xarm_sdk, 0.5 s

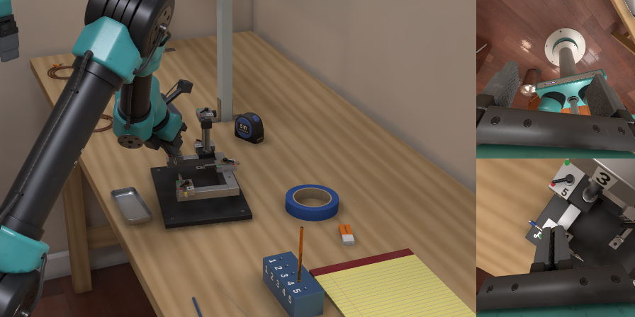R 656 -350 955, 52 -24 -82, -41 -91 0, 4. L 530 -26 1201, 0 0 -100, -46 -89 0, 94. Camera -863 -705 1712, 88 12 -45, 14 -99 0
right.set_servo_cartesian([655.9, -350.1, 954.9, 179.8, -35.2, -24.3])
right.set_gripper_position(33)
left.set_servo_cartesian([529.7, -25.6, 1201.3, 179.9, 0.0, -27.1])
left.set_gripper_position(850)

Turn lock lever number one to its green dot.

right.set_servo_cartesian([657.4, -346.2, 954.9, 179.6, -35.2, -40.7])
right.set_gripper_position(0)
